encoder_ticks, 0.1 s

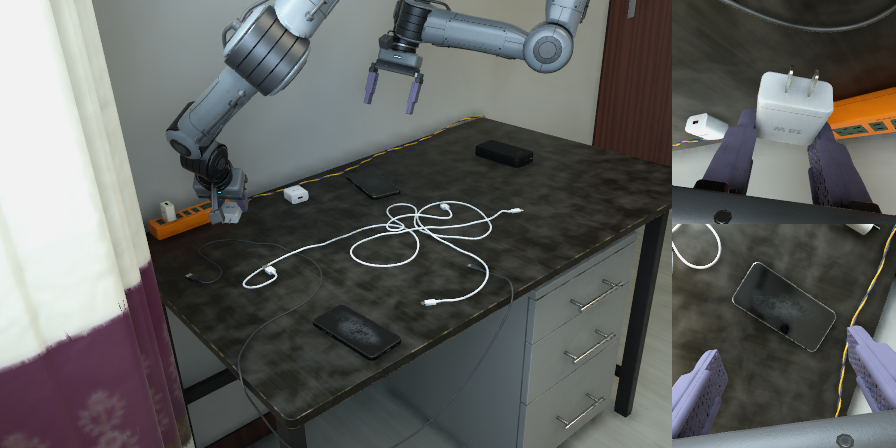R joints 5 -8 -33 99 70 -105 26, 390 -3 945, 0 36 -93, 87 47 18, 94. L joints -7 54 -20 77 -35 8 22, 415 422 821, 49 -43 -76, 71 71 5, 41. Torso joints 570. Base. Camera -725 967 1380, 73 -52 -45, -60 -79 -7
2103,1963,1668,3174,2841,852,2342,94,1968,2663,1822,2922,1648,2134,2297,41,570,0,0,2048

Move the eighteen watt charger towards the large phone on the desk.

2104,1963,1669,3175,2841,852,2342,94,2046,2677,1729,2933,1559,2136,2197,31,570,0,0,2048
